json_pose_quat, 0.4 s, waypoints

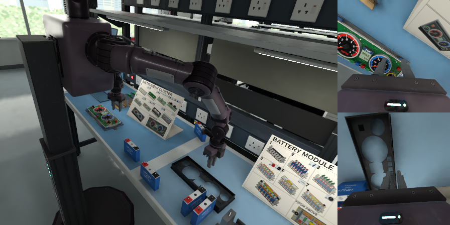R 454 -469 92, 0 0 -100, 100 -4 0, 17. L 338 291 93, 0 0 -100, 50 -87 0, 42. Base. Camera -226 -836 764, 61 63 -48, 75 -65 9
{"right": {"position": [0.454, -0.469, 0.092], "rotation": [0.000, 0.720, 0.694, 0.000], "gripper": 0.017}, "left": {"position": [0.338, 0.291, 0.093], "rotation": [0.001, -0.966, -0.259, 0.001], "gripper": 0.042}, "base": [0.000, 0.000, 0.000]}

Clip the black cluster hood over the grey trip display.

{"right": {"position": [0.454, -0.471, 0.032]}, "left": {"position": [0.337, 0.292, 0.092]}}
